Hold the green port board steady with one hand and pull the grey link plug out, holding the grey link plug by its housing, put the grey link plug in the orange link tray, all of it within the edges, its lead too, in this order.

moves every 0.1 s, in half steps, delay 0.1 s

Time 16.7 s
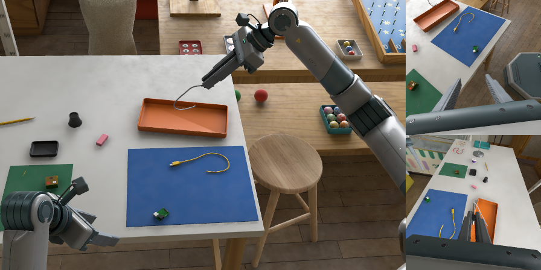C546 R515704493433574493489501599010e621699460 L459734394536584541575500434070e445722295

R499514497
R497532497
R496558499
R495574502
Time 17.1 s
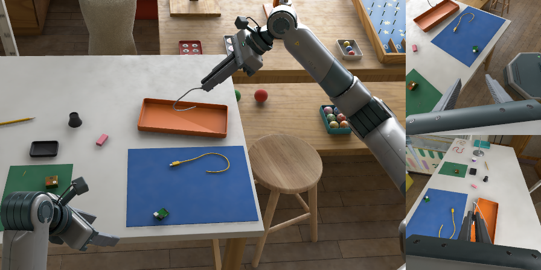C546 R514707492434574493489500599010e621700459 L459734394536584541575500434070e445722295

R493584512
R491586518
R490586524
R490586524
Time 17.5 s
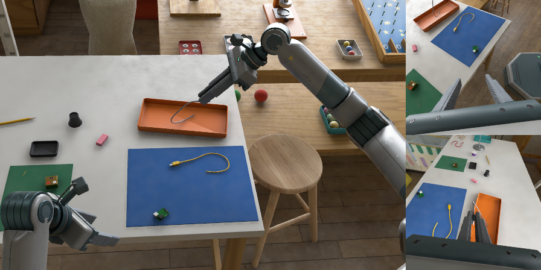C546 R513721495434574492489501599010e622707458 L459734394536584541575500434070e445722295

R491586522
R492586520
R493584517e482538484
R497578514
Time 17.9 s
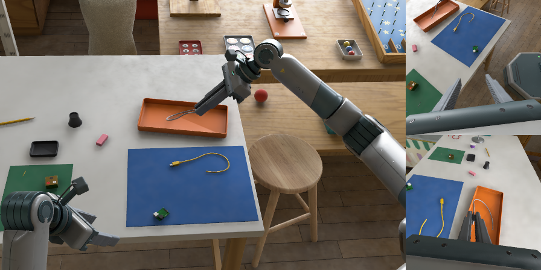C546 R511737499434574492489501599010e621713456 L459734394536584541575500434070e445722295

R496566509
R498554506
R499540502
R502530501
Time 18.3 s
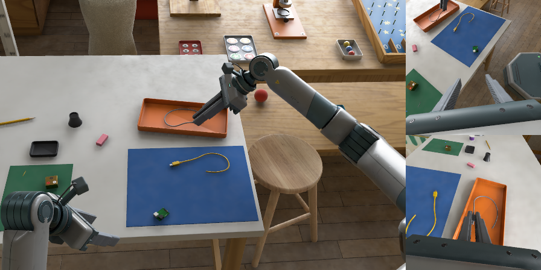C546 R510748501433574492489501599010e619718454 L459734394536584541575500434070e445722295

R503516499
hold
hold
hold
